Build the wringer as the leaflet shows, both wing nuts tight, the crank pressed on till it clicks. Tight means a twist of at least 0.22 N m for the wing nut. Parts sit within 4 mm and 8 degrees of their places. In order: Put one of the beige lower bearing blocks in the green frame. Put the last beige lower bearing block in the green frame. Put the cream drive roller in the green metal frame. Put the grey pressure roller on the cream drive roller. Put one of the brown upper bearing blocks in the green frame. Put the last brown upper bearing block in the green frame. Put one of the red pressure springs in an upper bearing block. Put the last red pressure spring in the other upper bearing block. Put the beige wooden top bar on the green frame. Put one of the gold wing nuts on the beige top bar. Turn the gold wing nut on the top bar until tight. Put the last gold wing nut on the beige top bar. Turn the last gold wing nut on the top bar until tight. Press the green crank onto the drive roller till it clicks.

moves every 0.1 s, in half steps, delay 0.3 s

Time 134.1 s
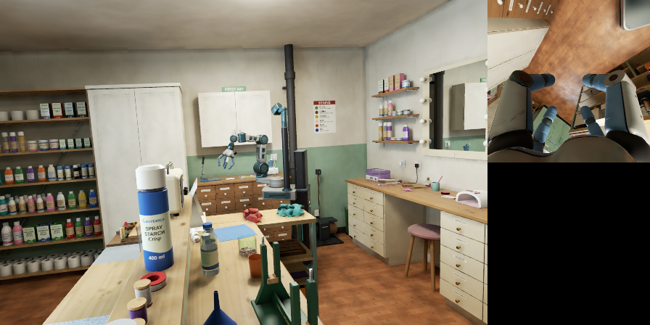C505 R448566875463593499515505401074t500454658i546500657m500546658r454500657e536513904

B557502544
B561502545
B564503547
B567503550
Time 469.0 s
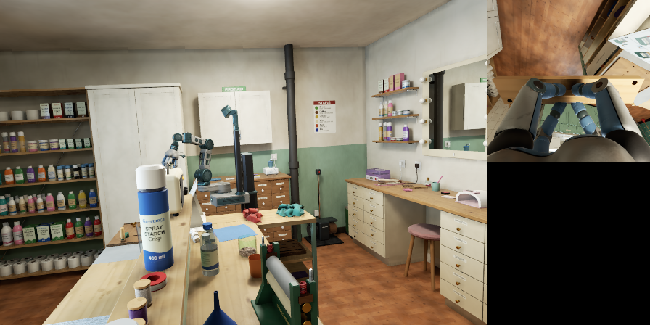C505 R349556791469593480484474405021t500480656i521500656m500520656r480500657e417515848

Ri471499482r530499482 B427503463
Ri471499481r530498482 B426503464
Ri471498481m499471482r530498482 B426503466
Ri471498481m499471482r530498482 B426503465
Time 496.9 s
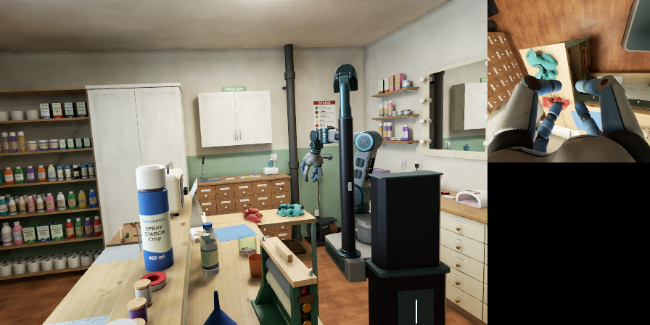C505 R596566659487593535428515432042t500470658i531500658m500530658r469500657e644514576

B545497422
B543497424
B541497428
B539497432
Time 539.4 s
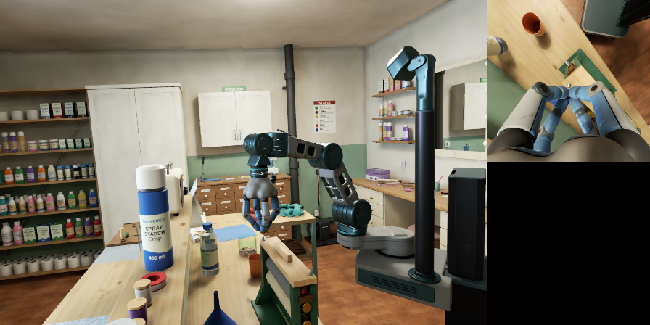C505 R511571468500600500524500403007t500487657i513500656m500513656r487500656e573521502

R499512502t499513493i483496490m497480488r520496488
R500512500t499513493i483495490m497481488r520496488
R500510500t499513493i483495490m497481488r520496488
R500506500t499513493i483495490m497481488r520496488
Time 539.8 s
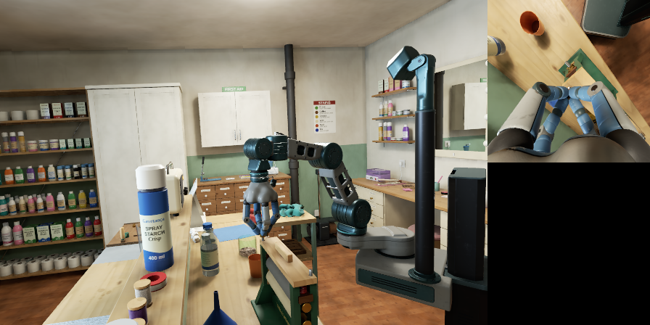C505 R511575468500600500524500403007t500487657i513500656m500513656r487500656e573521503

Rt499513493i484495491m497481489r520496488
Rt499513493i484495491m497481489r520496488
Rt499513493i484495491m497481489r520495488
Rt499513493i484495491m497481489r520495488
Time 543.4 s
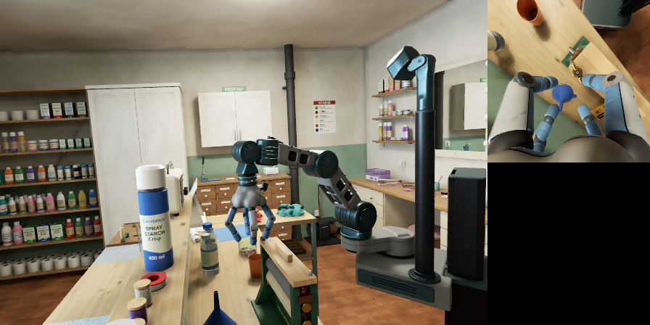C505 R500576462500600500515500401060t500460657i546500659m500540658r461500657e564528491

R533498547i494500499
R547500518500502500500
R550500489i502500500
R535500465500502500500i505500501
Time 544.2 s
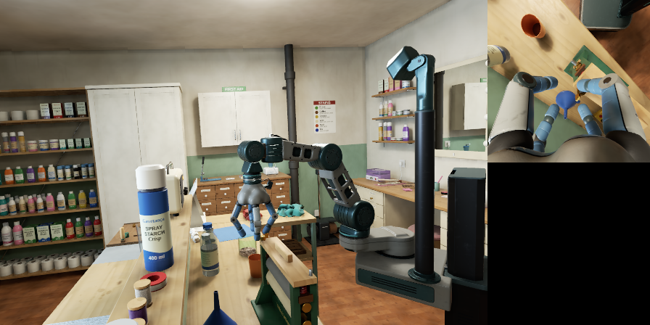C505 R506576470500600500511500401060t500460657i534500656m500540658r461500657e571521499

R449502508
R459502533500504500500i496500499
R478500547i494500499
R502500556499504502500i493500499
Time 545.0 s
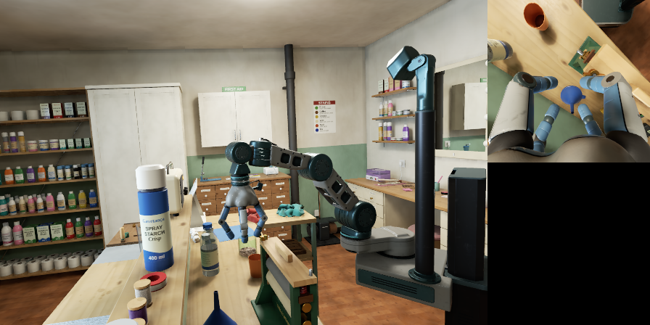C505 R496577469500600500506500400060t500460657i539500657m500540658r461500657e562528495

R525500458500502500500i506500501
R499500451500502500500i507500501
R475500454500504500500i506500501
R456500475i503500501
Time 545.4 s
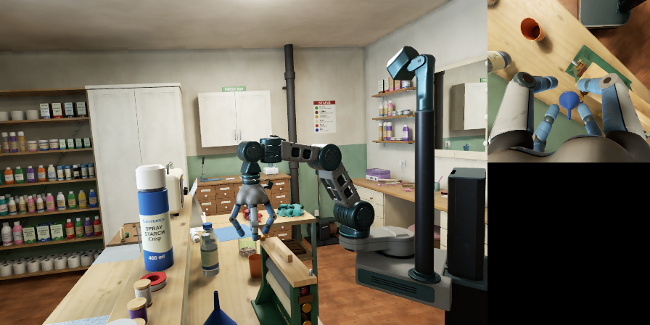C505 R505576471500600500504500400060t500460657i534500656m500540658r461500657e571522499

R448502497500504500500
R456502525i497500500
R469502542500504500500i494500499
R493500552i493500498
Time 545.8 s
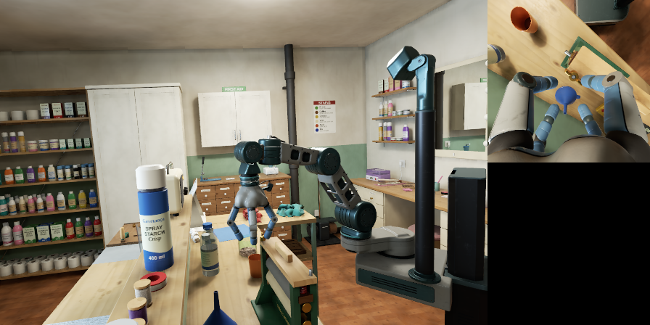C505 R502576463500600500503500400060t500460657i544500658m500540658r461500657e566526493

R518500554499502502500i494500499
R541498535499502502500i497500499
R551498511
R544500483500502500500i503500501
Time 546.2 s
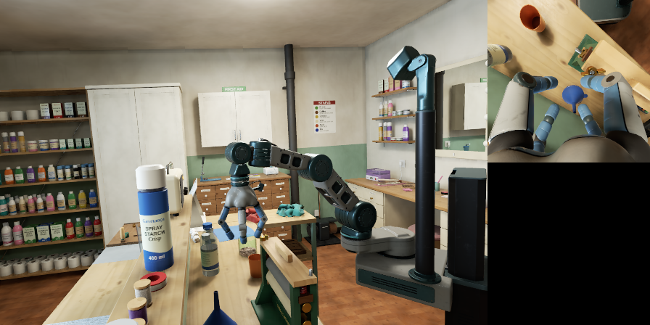C505 R496577469501600500500500400060t500460657i540500658m500540658r461500657e561529494

R530500466i505500502
R519500468501498498500i507500502
R512502483501492498500i507500502
R512502496500480500500i506500501
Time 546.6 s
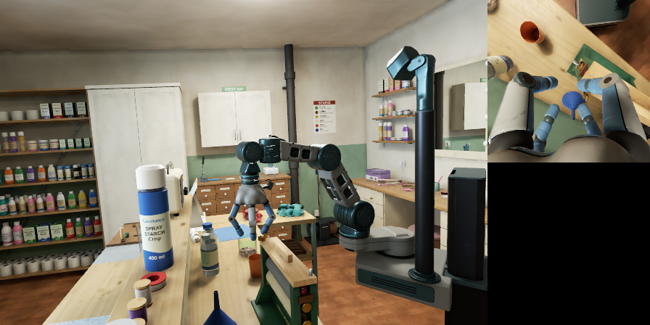C505 R504577472500600500498500400060t500460657i534500656m500540658r461500657e571522500

R516502501500472500500e517490506
R518502502500470500500i500500499e517490506
R515502499500474500500i498500499
R509502499500484500500
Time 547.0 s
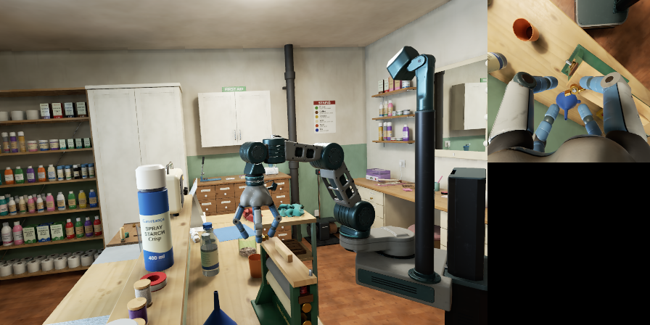C505 R508577468500600500505500400060t500460657i541500658m500540658r461500657e573521498

R504500501
Ri499500500
R500500500500500500500
hold
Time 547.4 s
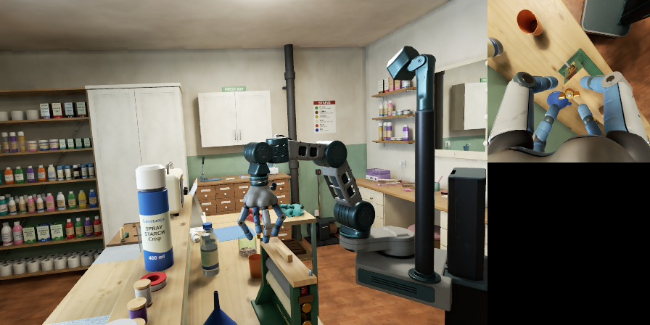C505 R511578468500600500523500403060t500460657i540500657m500540658r461500657e575519499

hold
R502500501500494500500t500510500i490500500m500489499r510500500
R502500501500490500500t500511500i489500500m500487499r511500500
R500500500500488500500t500511500i489500500m500488500r511500500
R500500500500488500500t500511500i489500500m500489500r512500500
R500500500500492500500m500493500r508500500
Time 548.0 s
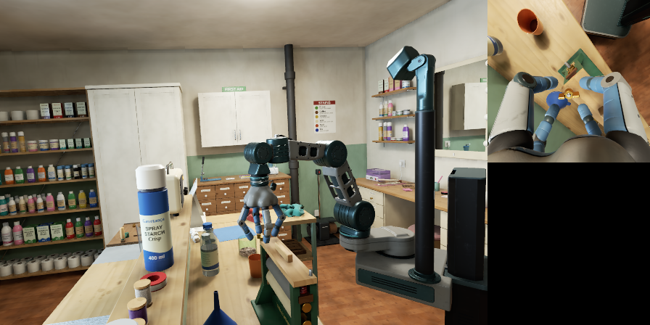C505 R511578468500600500525500403056t500462657i538500657m500538658r462500657e576519500

Rt500505498i492500497m500492497r508500497
Rt500504500i496500500m500496500r504500500
Rt500504499i494500498m500494498r507500498
Rt500510496i485500493m500485493r516500493
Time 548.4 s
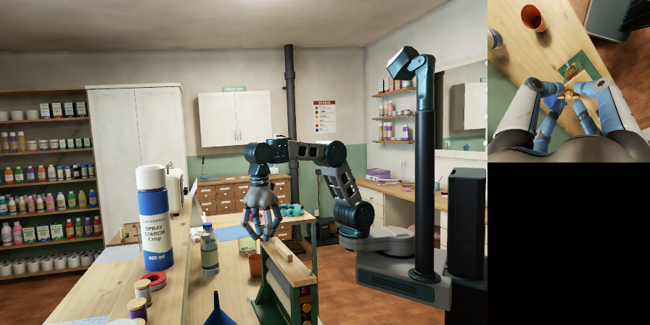C505 R511578468500600500532500405027t500477657i524500657m500523657r476500657e575519500

Rt500501499i498500499m500498499r502500499
R500498500500508500500t500506498i491500496m500491496r509500496
R499498502500520500500t500510495i483500491m500484491r516500491
R499500502500540500500t500512493i480500488m500481488r520500488
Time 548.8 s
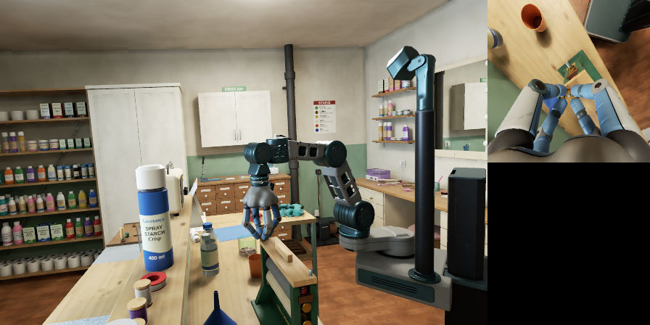C505 R511578468500600500532500405013t500483655i516500655m500515655r485500655e575519500

R500498500500558500500t500509495i483500490m500484491r516500490
R500498500500572500500t500506496i486500492m500487492r513500492
R500498500500582500500t500506497i487500493m500488494r512500493
R500498500500586500500t500505497i488500493m500489494
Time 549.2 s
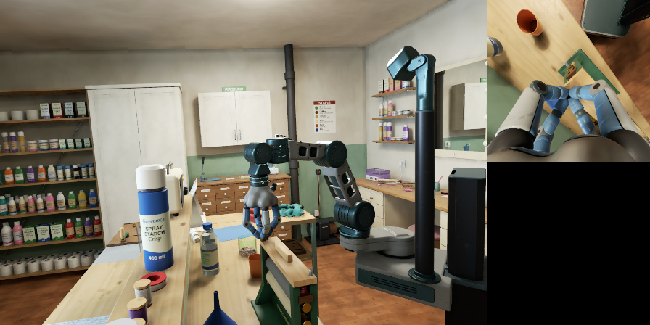C505 R511578468500600500518500402007t500487654i514500654m500512654r487500654e576519499

R500498500500586500500
R502498501499584502500r511500494e510494489
R502498501499582502500i488500493m500490494
R500498500498576499500
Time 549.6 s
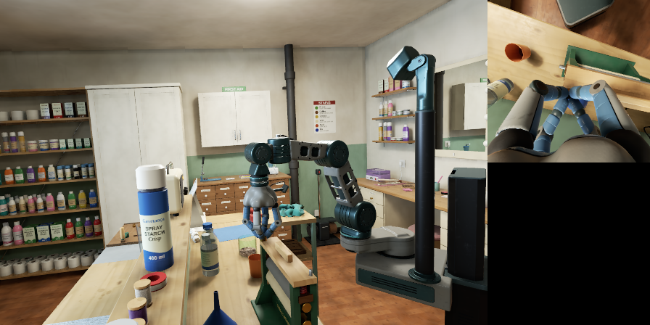C505 R511578468500600501462501408007t500486654i515500654m500512654r487500654e576519497

R500498500498568499500t500504499i489500494m500491495r511500494
R500498500498560499500t500505498i486500493m500489494r514500492
R500498500500552500500i486500492e506500489
R500498500500542500500t500504498i487500493m500490495r513500493
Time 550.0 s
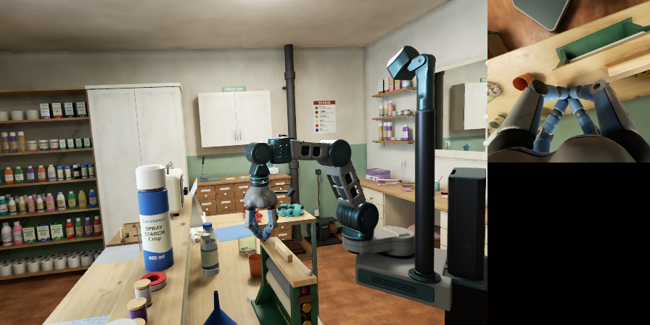C505 R511578468500600501417500444006t500487654i515500654m500512654r486500655e577519495

R500498500500536500500t500503499i488500494m500493496r511500494
R500500500500526500500t500502499i489500494m500494496r510500494
R500500500500518500500t500501500i490500495m500495497r509500495
Rt500500499i491500496m500496498r508500496
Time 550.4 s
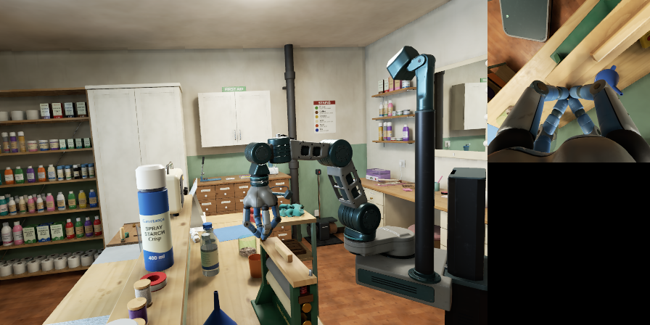C505 R511578468500600500402500478005t500487654i516500655m500511653r486500655e578518494

Rt500499500i492500496m500497499r508500496
Ri493500496m500498499r507500496
Rt500501500i490500495m500495498r510500495
Rt500504498i489500494m500492495r511500494
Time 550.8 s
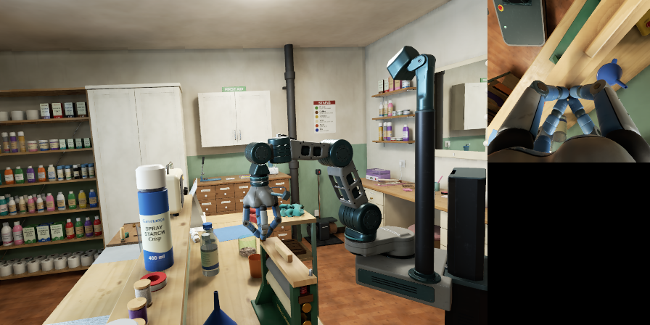C505 R511578468500600500401500490006t500487654i516500655m500512654r485500655e578518493

hold
hold
Ri490500495r510500495
Ri489500494m500493496r511500494
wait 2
R500500500500500500500t500501499i494500497m500496498r506500497
R500500500500496500500t500499500i500500501m500500499r500500501
R500500500500496500500t500498500i502500500m500502500r498500500
Rt500496500i504500500m500504500r495500500
Rt500493501i507500500m500508501r493500500
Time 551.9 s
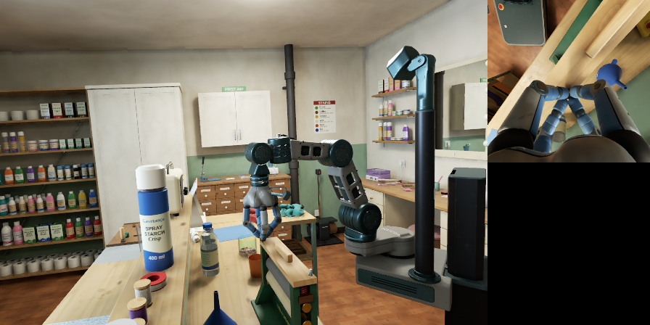C505 R511578468500600500401500488006t500487654i516500655m500512654r485500655e578518493

Rt500491503i509500502m500511503r491500502
Rt500493503i510500502r491500502
R500496500t500495502i504500501m500506502r495500501
R500490500t500497501i501500501r499500501
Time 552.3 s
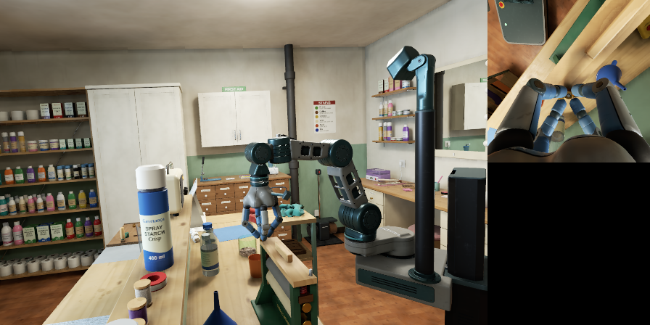C505 R511578468500600500401500487018t500481654i521500655m500518654r479500655e578518493

R501478504m500502501
R502470513
R504466533
R508468553
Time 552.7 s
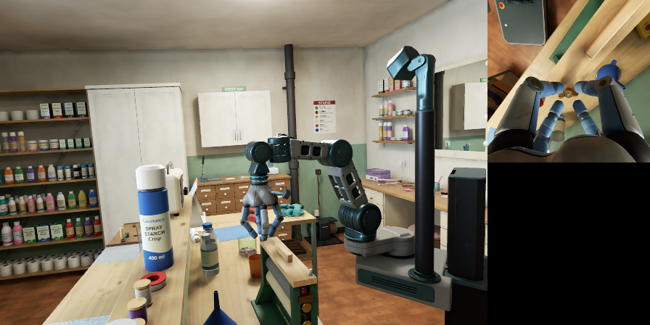C505 R511576468500600500401500487031t500475657i527500657m500525656r473500657e578518493

R513476576500500500500
R515486594m500501500
R516492602e530488542
R516494604500498500500
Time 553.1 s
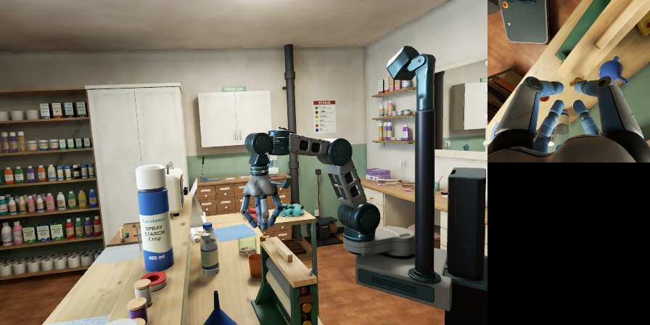C505 R512570476500600500401500487033t500474657i527500658m500526657r474500658e579518497

R516496604
R517496607
R526496604
R537496597
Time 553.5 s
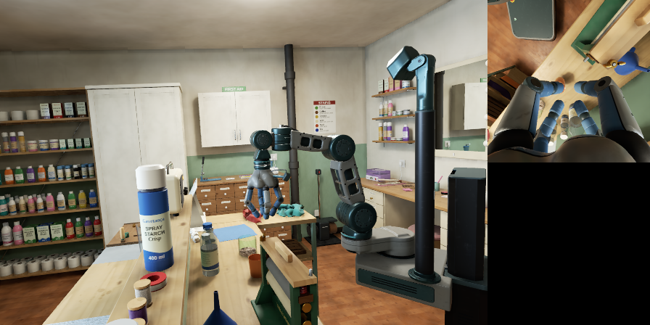C505 R515568497499600500401499486034t500474657i527500658m500527657r474500658e586515506

R552496591
R562496586
R572494581
R578494577
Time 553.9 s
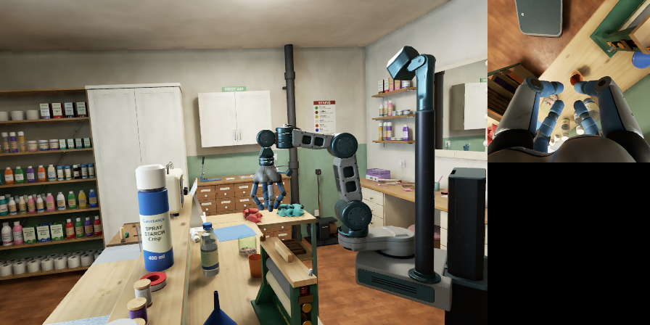C505 R522568519500600500401500486034t500474657i527500658m500527657r474500658e592513515

R582496570
R584496564499498497500
R579494554e554510495
R568496542
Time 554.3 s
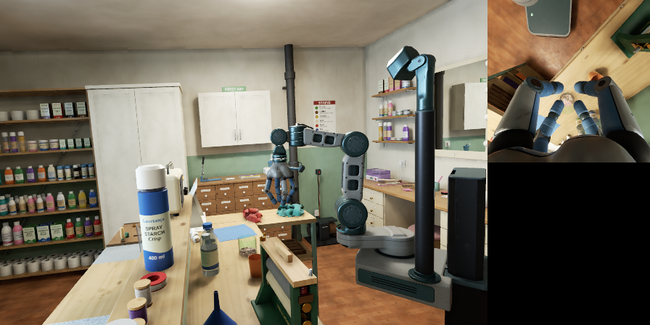C505 R537567536499600500401499486034t500474657i527500658m500527657r474500658e606513520

R548498527
R530498518
R514500509
hold
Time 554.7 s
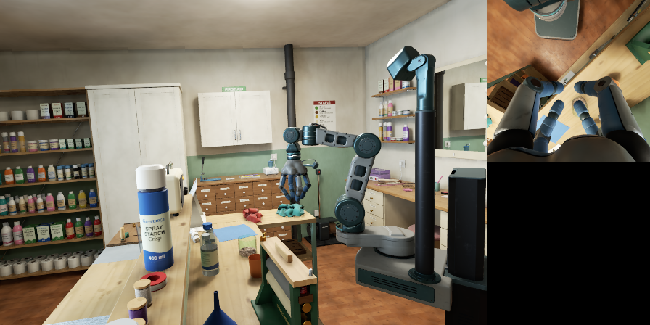C505 R553567546500600500401500485034t500474657i527500658m500527657r474500658e618515520

R500500500
hold
hold
hold
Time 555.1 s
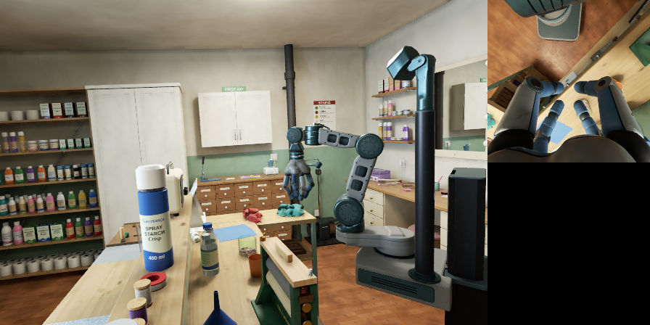C505 R556567548500600500401500485034t500474657i527500658m500527657r474500658e621516520

B501500499
B502500494
B505500488
B508500481
B510500474
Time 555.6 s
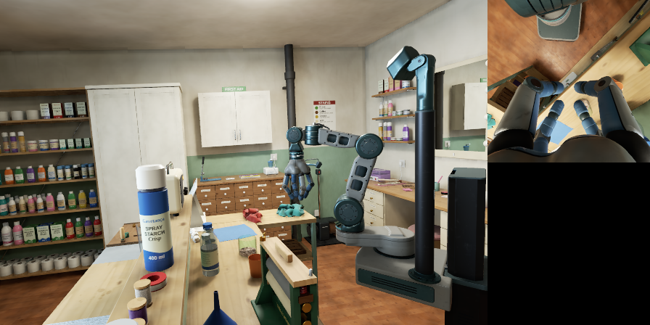C505 R556567548500600500401500485034t500474657i527500658m500527657r474500658e620516520

R499500502 B512500468
B515499463
B517499457
B519499452
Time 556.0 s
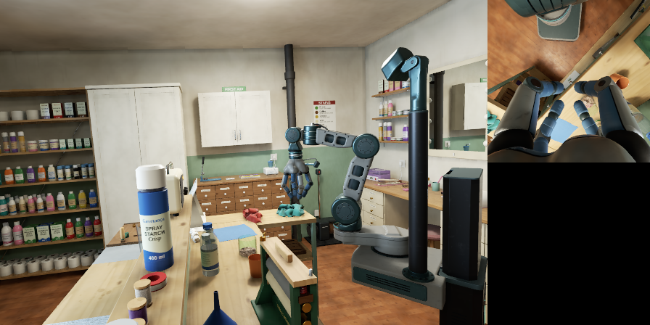C505 R555567555500600500400500490034t500474657i527500658m500527657r474500658e619516524

R502500501 B522499448
B524499443
B526498438
B527498433
